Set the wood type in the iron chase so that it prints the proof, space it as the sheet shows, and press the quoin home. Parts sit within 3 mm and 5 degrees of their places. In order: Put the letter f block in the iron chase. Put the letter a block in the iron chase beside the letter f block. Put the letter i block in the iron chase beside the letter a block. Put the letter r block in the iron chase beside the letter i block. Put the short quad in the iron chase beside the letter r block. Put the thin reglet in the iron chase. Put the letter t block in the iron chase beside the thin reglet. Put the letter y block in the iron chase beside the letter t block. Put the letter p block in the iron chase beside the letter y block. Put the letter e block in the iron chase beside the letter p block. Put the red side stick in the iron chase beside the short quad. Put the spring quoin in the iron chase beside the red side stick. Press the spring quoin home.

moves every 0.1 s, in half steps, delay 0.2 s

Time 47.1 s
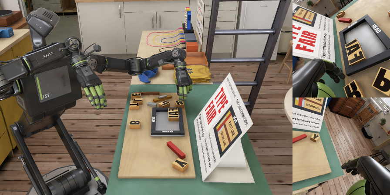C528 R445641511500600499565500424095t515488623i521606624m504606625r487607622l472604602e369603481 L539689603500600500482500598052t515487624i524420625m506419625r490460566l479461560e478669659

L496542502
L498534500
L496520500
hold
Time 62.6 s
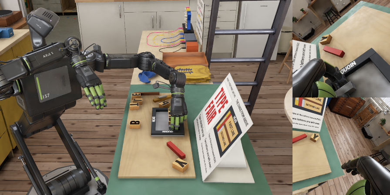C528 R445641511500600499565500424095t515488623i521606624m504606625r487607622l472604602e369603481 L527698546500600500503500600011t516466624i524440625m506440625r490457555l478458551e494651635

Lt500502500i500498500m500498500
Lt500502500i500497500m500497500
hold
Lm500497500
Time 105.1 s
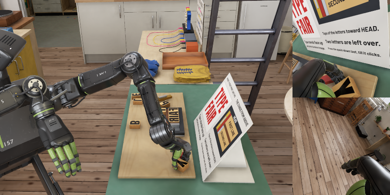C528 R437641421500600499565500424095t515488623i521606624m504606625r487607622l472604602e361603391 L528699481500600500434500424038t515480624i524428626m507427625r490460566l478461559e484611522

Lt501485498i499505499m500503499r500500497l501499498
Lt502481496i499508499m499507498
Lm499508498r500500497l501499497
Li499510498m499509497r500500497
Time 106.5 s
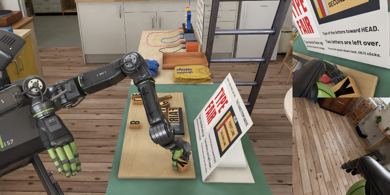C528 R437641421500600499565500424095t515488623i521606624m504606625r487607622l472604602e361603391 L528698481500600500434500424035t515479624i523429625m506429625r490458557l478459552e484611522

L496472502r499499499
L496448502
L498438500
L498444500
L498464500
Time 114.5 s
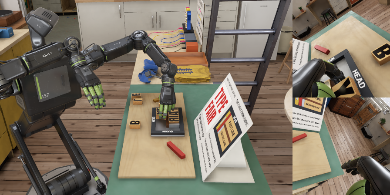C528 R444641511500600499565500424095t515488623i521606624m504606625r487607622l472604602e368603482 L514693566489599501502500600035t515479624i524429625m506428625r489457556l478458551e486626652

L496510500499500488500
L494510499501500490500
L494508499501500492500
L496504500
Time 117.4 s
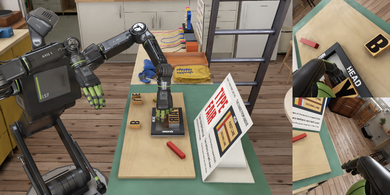C528 R444641511499600500565500424095t515488623i521606624m504606625r487607622l472604602e368603482 L512694566501596529505471596043t515483624i524425625m506425625r490459559l478459552e487612639

L497498516r500500502l500500502
L497498510
L498498502r500500502l500500502
L497496492m500501500r500500502
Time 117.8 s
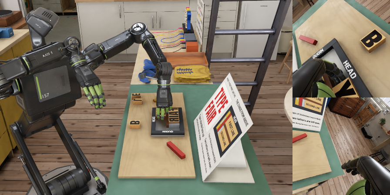C528 R444641512500600499565500424095t515488623i521606624m504606625r487607622l472604602e368603482 L512694570501596529505471596043t515482624i524424625m506424625r490460563l478460556e486614643

L497480486
L499460486l501500501
L499464492
hold
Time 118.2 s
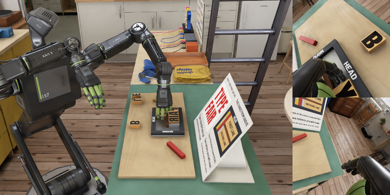C528 R444641511499600499565500424095t515488623i521606624m504606625r487607622l472604602e368603482 L512693569501596529505471596043t515482624i524424625m506424625r490460565l478460558e486613642

Ll500500501
hold
L498498502
L502492520492488497500
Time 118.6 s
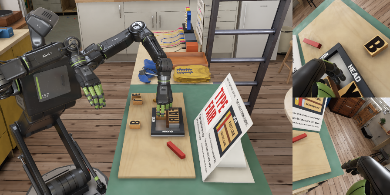C528 R444641511500600499565500424095t515488623i521606624m504606625r487607622l472604602e368603482 L512689568501596529505471596043t515482624i524424625m506424625r490460566l478460559e486611642

L506486545480474494500
L505488551478472494500e473584600
L501494536486480497500e482584567
L500496522492484497500e480532540
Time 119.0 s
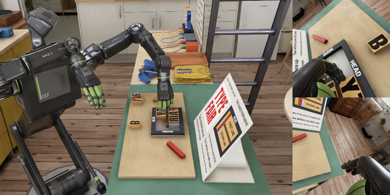C528 R444641511500600500565500424095t515488623i521606624m504606625r487607622l472604602e368603482 L513687574501598520492480598043t515482624i524424625m506424625r490460566l478460560e483616652

L502496522492482497500e473480528
L503494528492482497500e470460523
L503494532492482499500e468462523
L503496534490480499500
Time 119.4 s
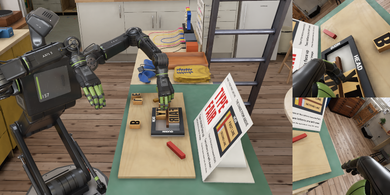C528 R444641511500600500565500424095t515488623i521606624m504606625r487607622l472604602e367603482 L514687580501599512478489597043t515482624i524424625m506424625r490460566l478460560e478624663

L509500553488466499500
L513504579488448499500
L512506583490448497500
L510508567496458498500
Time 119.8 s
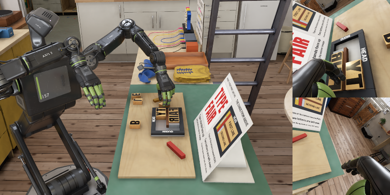C528 R444641511499600499565500424095t515488623i521606624m504606625r487607622l472604602e368603482 L516687590500600504457497590043t515482624i524424625m506424625r490460566l478460560e470614668

L505506537500474500500
L501502512
hold
hold
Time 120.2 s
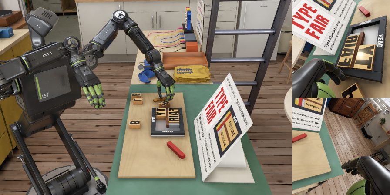C528 R444641512500600499565500424095t515488623i521606624m504606625r487607622l472604602e368603482 L518688602500600500435500576043t515482624i524424625m506424625r490460566l478460560e460602669

hold
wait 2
L498500498
hold
hold
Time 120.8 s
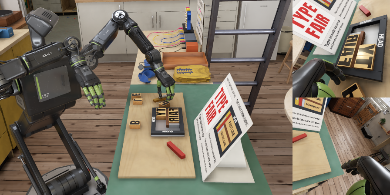C528 R444641512500600499565500424095t515488623i521606624m504606625r487607622l472604602e368603482 L518689602500600500435500576043t515482624i524424625m506424625r490460566l478460560e460602669

hold
L500518500
L500538502
L498544502
L498536500
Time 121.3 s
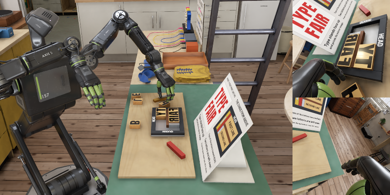C528 R444641512500600499565500424095t515488623i521606624m504606625r487607622l472604602e368603482 L519690602500600500435500576043t515482624i524424625m506424625r490460566l478460560e461602668

L498520498
hold
L498498500
hold
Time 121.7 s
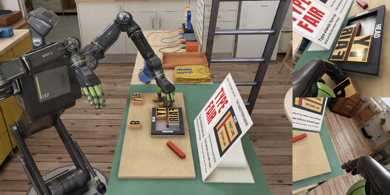C528 R444641512500600499565500424095t515488623i521606624m504606625r487607622l472604602e368603482 L519698602500600500435500576043t515482624i524424625m506424625r490460566l478460560e465604666

Lt500495500i500505500m500505500
hold
Li500505500m500505500
Lt499496500i500505500m500505500
Lt499501500i500505500m500502500
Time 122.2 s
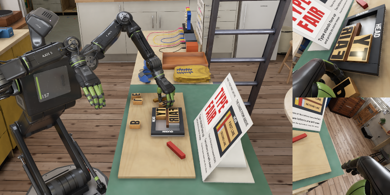C528 R444641512500600499565500424095t515488623i521606624m504606625r487607622l472604602e368603482 L519699602500600500435500576036t516479624i524428625m506428625r490460566l478460560e465604666

Lt500497500i500501500
Lt501490498i499503499m500503498r500500498l501500498
Lt502482496i499505498m500506497r500500497
Lt502482496i499507498m500507497l501500497
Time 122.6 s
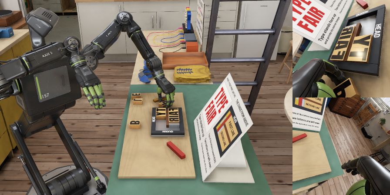C528 R444641511500600499565500424095t515488623i521606624m504606625r487607622l472604602e368603482 L519698602500600500435500576034t515479625i524431626m506430625r490460566l478460559e465604666

Li499509498m499509498r500500497
Lr500500497l501500498
Lt501484496l500500498
Lr500500497l500500498
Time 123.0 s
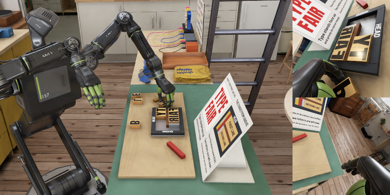C528 R444641512500600499565500424095t515488623i521606624m504606625r487607622l472604602e368603482 L519699602500600500435500576031t516477624i523430625m506430625r490460562l479460556e465604666

L496494500
L498474500r500499497l500499498
L498452498e476496520
L498440498e474494520
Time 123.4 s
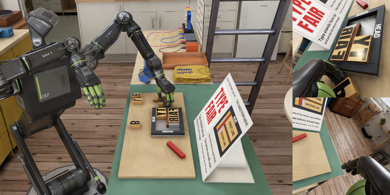C528 R444641512500600499565500424095t515488623i521606624m504606625r487607622l472604602e368603482 L519698602500600500435500576031t516477624i523431625m506431625r490460559l479460554e465603666

L498444498r500499499l500499498e476494516
L498464500e485498511
Le496502504
Lm500508497r500499499
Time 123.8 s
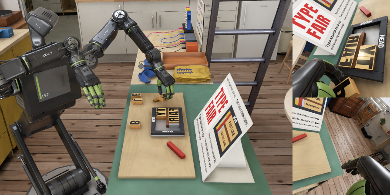C528 R444641512500600499565500424095t515488623i521606624m504606625r487607622l472604602e368603482 L519686602500600500435500576031t516477624i523431625m506431625r490459557l478459552e460602669

hold
hold
B503495500
B507486500
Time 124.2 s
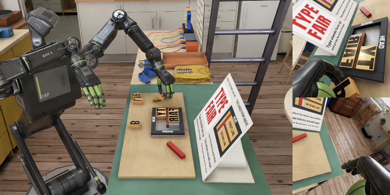C528 R444641512499600499565500424095t515488623i521606624m504606625r487607622l472604602e368603482 L519686602500600500435500576031t516477624i523431625m506431625r490458556l478459551e459602670

B513475500
B518466500
B522458500
B525452500
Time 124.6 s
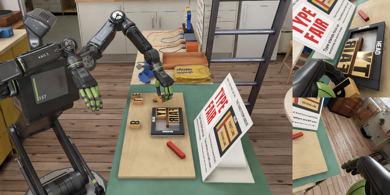C528 R441641505500600499565499424095t515488623i521606624m504606625r487607622l472604602e365603476 L515686595500600500435500576031t516477624i523431625m506431625r490458556l478459551e457601664

B528447501
B530443501
B531442500
Lt500483496r500499499 B530442500
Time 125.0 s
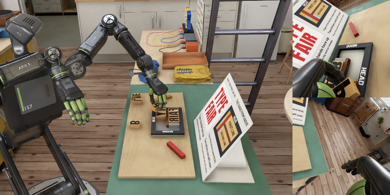C528 R432641481500600499565500424095t515488623i521606624m504606625r487607622l472604602e356603454 L506686572500600500435500576031t516477624i523431625m506431625r490458556l478459551e448601642

B529444500
B527448500
B524454500
B521461501
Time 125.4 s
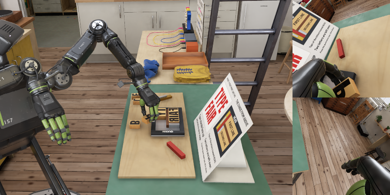C528 R421641454500600500565500424095t515488623i521606624m504606625r487607622l472604602e346603428 L496686545500600500435500576031t515477624i523431625m506431625r490457556l478458551e438602616

B516470501
B511479500
B506488500
hold
